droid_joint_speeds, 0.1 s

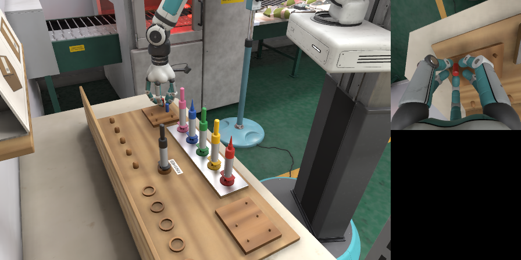R joints 12 57 94 0 30 -53, 600 -115 52, 0 0 -100, 75 66 0, 30, tips 0 -23 147, 22 -7 147, 14 18 147, -13 19 147, -22 -7 146. Torso joints 789. Base. Camera 554 879 588, -7 -82 -56, -100 8 1

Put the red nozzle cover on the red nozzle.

[-0.01, 0.05, -0.02, 0.00, -0.02, 0.01, 0.81, 0.000, 0.000, 0.000, 0.000, 0.000, 0.000, 0.000, 0.000, 0.000, 0.000, 0.000, 0.000, 0.000, 0.000, 0.000, 0.000, 0.000, 0.000, 0.00]
